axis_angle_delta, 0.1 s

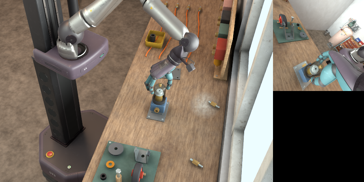R 528 15 138, 0 1 -100, -64 -76 -1, 57, tips 16 10 125, 24 82 126, 7 82 126, -10 42 58, -22 41 52. Base. Camera 1037 -911 1179, -39 58 -71, 82 57 1

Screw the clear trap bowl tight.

position: 0.0 0.0 0.1; rotation: 0.00 0.00 1.00 36.5; gripper: 5.7; thumb: -0.2 0.1 0.0; index: 0.0 0.1 0.0; middle: 0.0 0.1 0.0; ring: 0.0 -0.1 0.6; little: 0.1 -0.1 0.5
base: 0.0 0.0 0.0
